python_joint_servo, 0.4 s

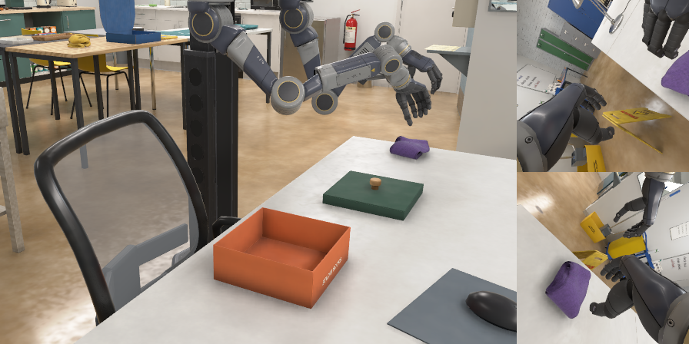R joints -18 55 -34 58 51 -63 -58, 533 213 122, 33 15 -93, -14 98 11, 60, tips 15 9 124, 21 84 125, 4 84 125, -12 85 122, -28 86 109. L joints 23 26 8 113 5 -91 -33, 478 415 172, 12 31 -94, -99 -4 -14, 46, tips 15 -17 124, 21 -77 126, 4 -77 125, -13 -78 122, -28 -80 109. Torso joints 527. Base. Camera 1144 -1313 504, -59 74 -34, 78 63 2
right.servo_j([-0.319, 0.961, -0.599, 1.008, 0.894, -1.107, -1.015])
right.gripper.move(0.060)
right.move_thumb(0.015, 0.009, 0.124)
right.move_index(0.021, 0.084, 0.125)
right.move_middle(0.004, 0.084, 0.125)
right.move_ring(-0.012, 0.085, 0.122)
right.move_little(-0.028, 0.086, 0.109)
left.servo_j([0.406, 0.456, 0.148, 1.967, 0.080, -1.586, -0.575])
left.gripper.move(0.046)
left.move_thumb(0.015, -0.017, 0.124)
left.move_index(0.021, -0.077, 0.126)
left.move_middle(0.004, -0.077, 0.125)
left.move_ring(-0.013, -0.078, 0.122)
left.move_little(-0.028, -0.080, 0.109)
torso.move(0.527)
base.move(0.000, 0.000, 0.000)

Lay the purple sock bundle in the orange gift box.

right.servo_j([-0.279, 0.926, -0.591, 1.070, 0.862, -1.106, -0.959])
right.move_middle(0.004, 0.083, 0.126)
right.move_little(-0.027, 0.087, 0.109)
left.servo_j([0.406, 0.456, 0.148, 1.966, 0.080, -1.585, -0.575])
left.move_thumb(0.015, -0.016, 0.124)
left.move_ring(-0.013, -0.078, 0.121)
left.move_little(-0.027, -0.079, 0.109)
